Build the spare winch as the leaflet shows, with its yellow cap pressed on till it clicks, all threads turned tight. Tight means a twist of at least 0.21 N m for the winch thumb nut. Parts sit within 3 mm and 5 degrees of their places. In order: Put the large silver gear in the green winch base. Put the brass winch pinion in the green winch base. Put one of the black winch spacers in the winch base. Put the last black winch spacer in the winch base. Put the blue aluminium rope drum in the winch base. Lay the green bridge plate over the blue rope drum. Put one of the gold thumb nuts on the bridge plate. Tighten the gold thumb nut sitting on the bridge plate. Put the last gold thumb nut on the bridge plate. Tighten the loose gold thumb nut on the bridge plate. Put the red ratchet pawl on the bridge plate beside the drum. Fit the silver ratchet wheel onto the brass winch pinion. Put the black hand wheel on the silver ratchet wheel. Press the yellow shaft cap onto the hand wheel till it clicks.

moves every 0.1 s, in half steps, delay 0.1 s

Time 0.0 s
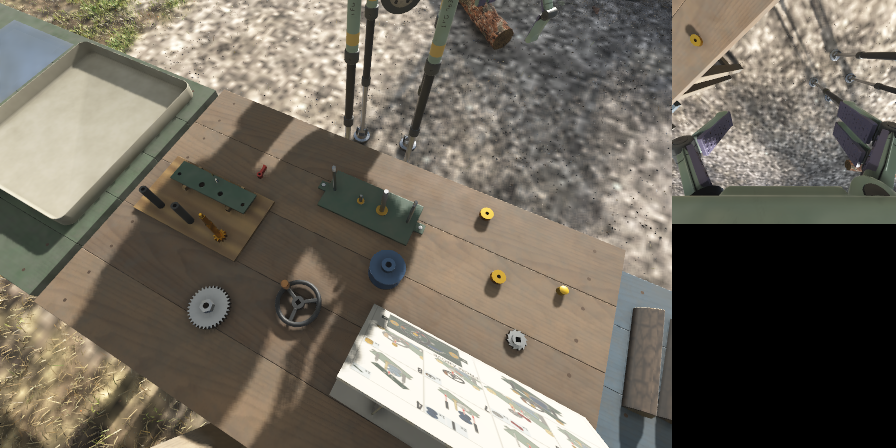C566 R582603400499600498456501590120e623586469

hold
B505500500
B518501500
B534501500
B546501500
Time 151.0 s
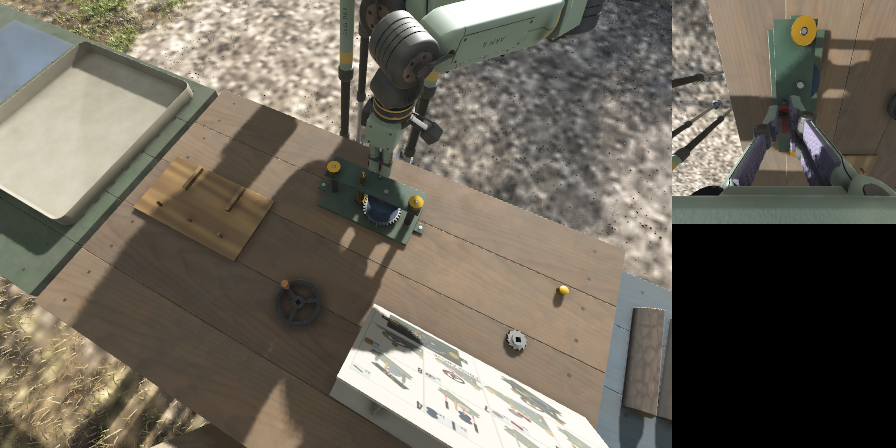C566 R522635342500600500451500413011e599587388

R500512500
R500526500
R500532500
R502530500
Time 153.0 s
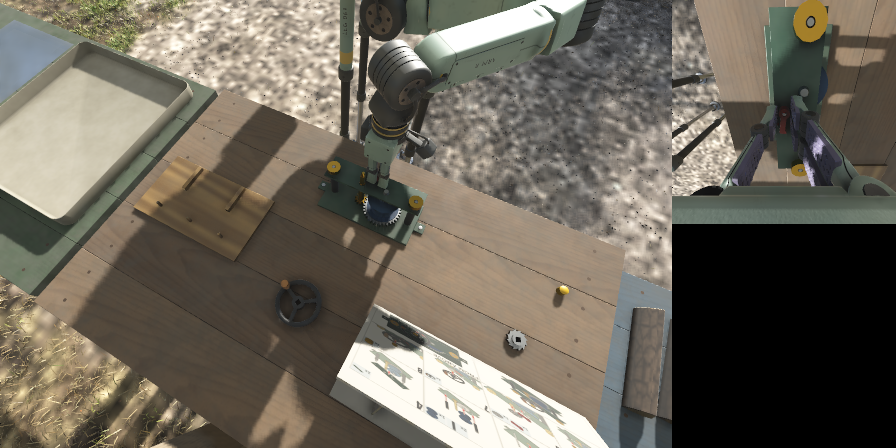C566 R523644341500600500451500413012e600591387

hold
hold
hold
R500500500500496500500
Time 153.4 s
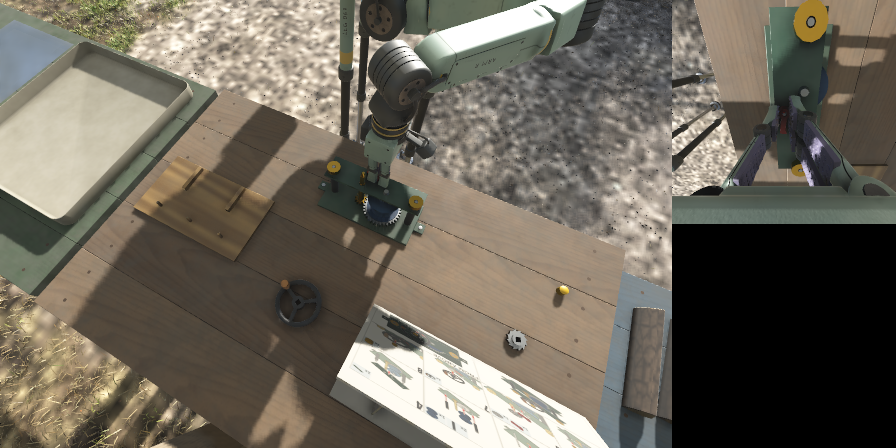C566 R523644341500600500451500413011e600591387

R500500498500490500500
R500500498500486502500
R498500498498486502500
R498500498498488500500
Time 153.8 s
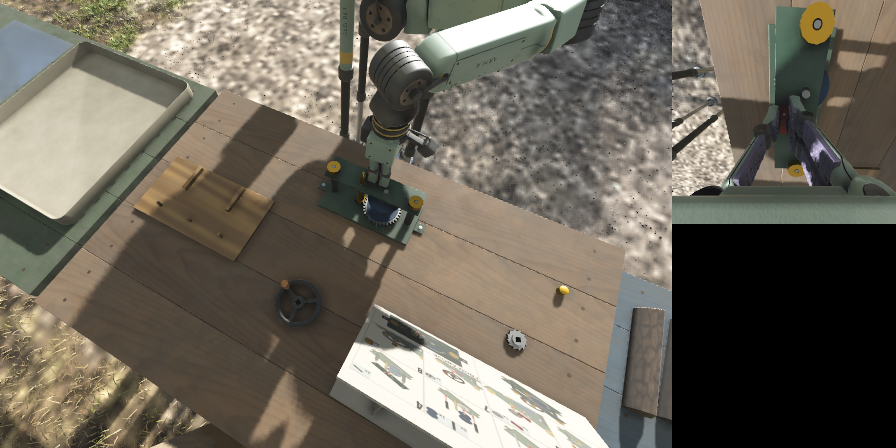C566 R523644342500600500459500409011e600590388

hold
hold
R498500498500500500510
R498500498500500500509
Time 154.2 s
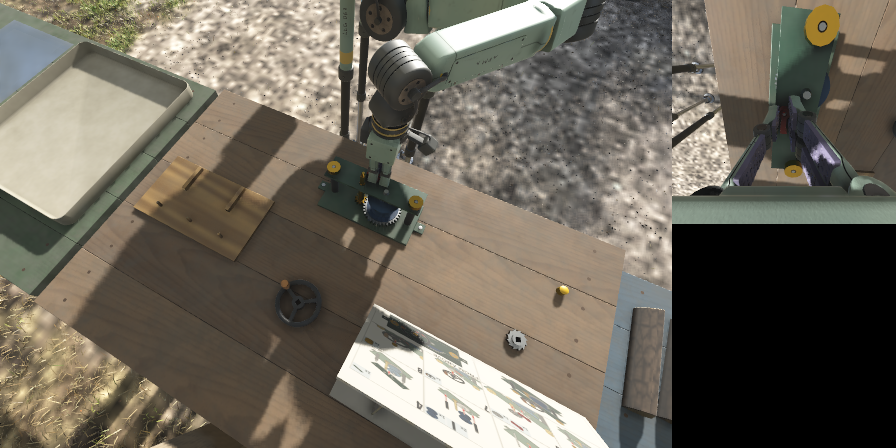C566 R523644341500600500461500408013e600589388

hold
hold
hold
hold
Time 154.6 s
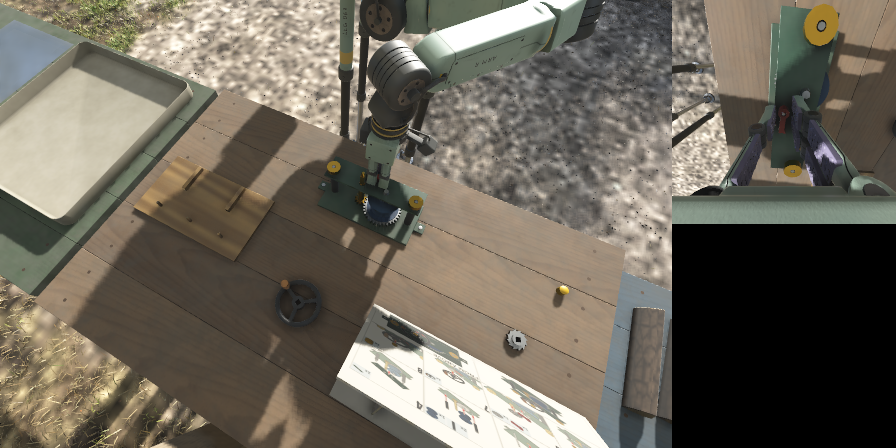C566 R522644341500600500461500408020e600589387

R500486498498502502538
R500468498496504501500
R500444500486512499500
R500428500476524500500e510484524
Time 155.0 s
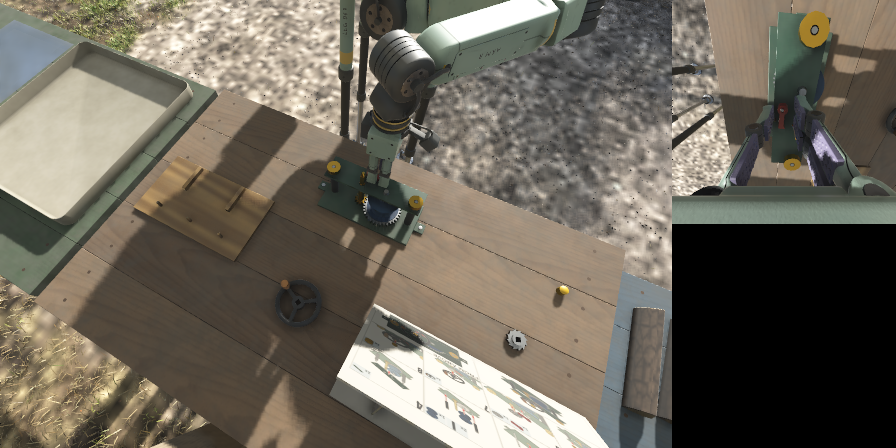C566 R522639341500600498459498409029e600588388

R500428498468532498500
R501440496464536498500
R500460498468530496500
R500478498478520496500
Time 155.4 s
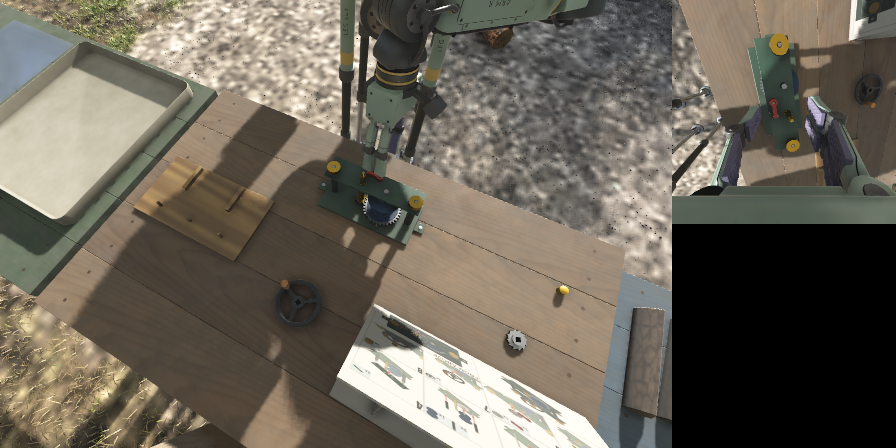C566 R523625341498596472438477425058e604585396

R498490498488510498500
hold
R500500500
hold
B500501501
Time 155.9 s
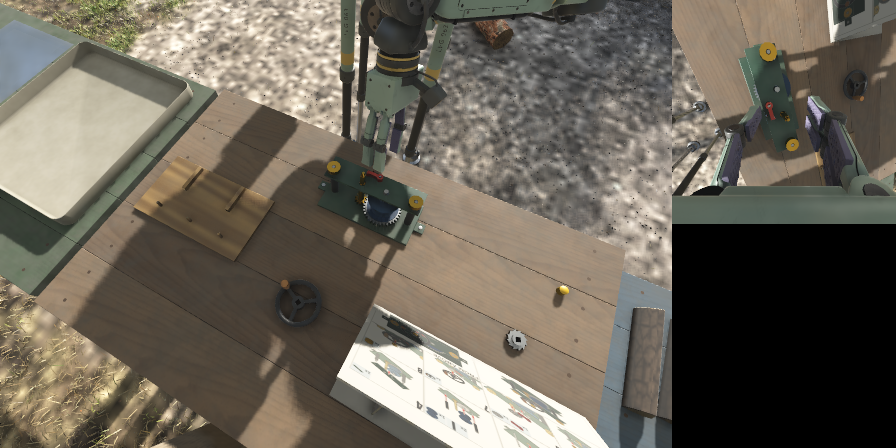C566 R522624340497594467435473429058e604585397

B502505509
B507514525
B512524542
B515531553
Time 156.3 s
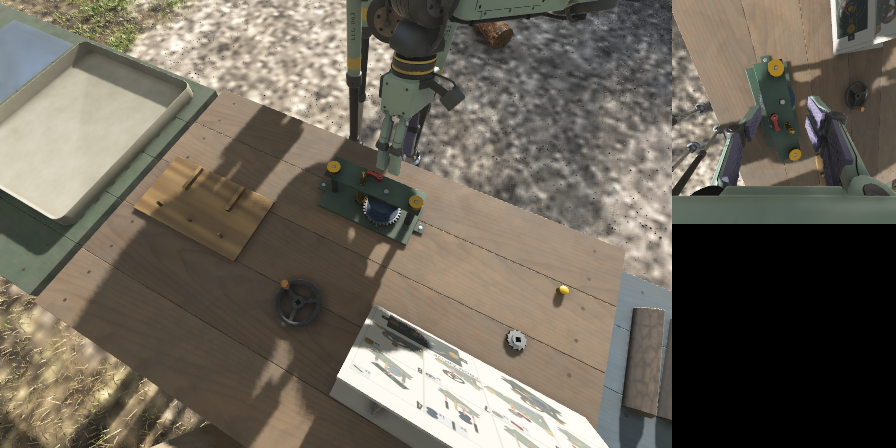C566 R532623337499594467438474426058e609585397

B516535558
B516534557
B514529550
B510521537
